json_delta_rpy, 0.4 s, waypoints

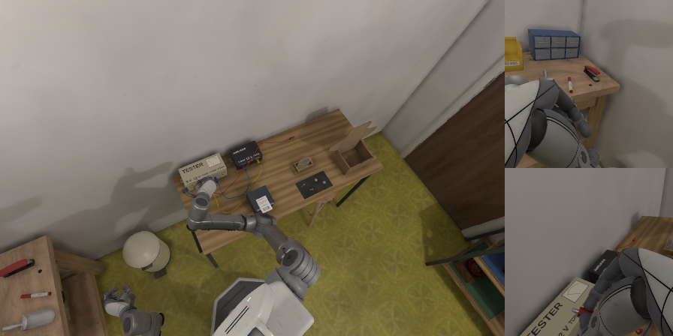R 665 -213 279, 67 6 -74, 5 -100 -4, 0, tips 18 38 122, 20 58 123, 7 49 68, -11 47 60. L 523 331 200, 59 -34 -73, -49 -87 1, 7, tips 17 -33 122, 18 -68 124, 7 -46 80, -11 -43 71. Base. Camera 141 -26 1521, 30 -31 -90, -66 -75 4

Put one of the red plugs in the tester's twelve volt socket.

{"right": {"position": {"x": 12.4, "y": -3.2, "z": -97.9}, "rotation": {"roll": 2.5, "pitch": 4.9, "yaw": -8.4}, "thumb": {"thumb_x": -4.0, "thumb_y": 11.9, "thumb_z": -5.0}, "index": {"index_x": 2.0, "index_y": -13.0, "index_z": -8.0}, "middle": {"middle_x": 0.0, "middle_y": 0.0, "middle_z": -1.0}, "ring": {"ring_x": 0.8, "ring_y": 0.0, "ring_z": -0.3}}, "left": {"position": {"x": 0.2, "y": 0.2, "z": -0.1}, "thumb": {"thumb_x": -0.2, "thumb_y": 0.7, "thumb_z": -0.2}, "index": {"index_x": 0.0, "index_y": 0.3, "index_z": 0.0}, "middle": {"middle_x": 0.0, "middle_y": -0.1, "middle_z": -0.2}, "ring": {"ring_x": 0.0, "ring_y": 0.1, "ring_z": -0.1}}, "base": {"forward": 0.0, "left": -0.1, "turn_left": 0.0}}
